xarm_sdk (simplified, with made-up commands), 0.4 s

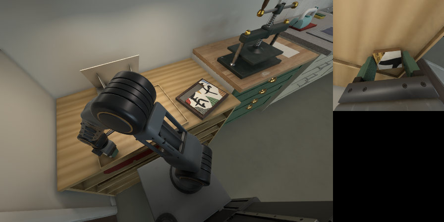R 332 292 27, 0 0 -100, -79 -62 0, 66. Base. Head -27 54. Camera 5 133 666, 52 -27 -81, -46 -89 0
arm.set_servo_cartesian([332.2, 291.7, 27.5, -179.9, 0.1, -52.0])
arm.set_gripper_position(598)
base.move(0.0, 0.0, 0.0)
head.move(-27.3, 54.0)

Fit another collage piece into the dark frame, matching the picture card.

arm.set_servo_cartesian([332.6, 291.6, 27.3, -179.9, 0.1, -52.0])
arm.set_gripper_position(499)
